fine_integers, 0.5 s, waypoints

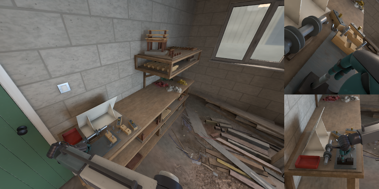R 647 200 879, 0 0 -100, 18 -98 0, 66, tips 15 7 122, 24 88 123, 6 88 123, -9 31 78, -18 32 70. Base. Camera 24 116 1684, 66 -53 -53, -62 -78 0
64671,20049,87867,31278,2779,69,6642,1496,692,12174,2381,8837,12274,605,8831,12282,-851,3107,7830,-1805,3224,7012,0,0,0

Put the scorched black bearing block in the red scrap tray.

64811,20032,86169,31278,2716,70,5171,1496,1457,12174,2380,7778,12277,604,7946,12283,-846,3108,7732,-1777,3254,6995,-5,-17,-2
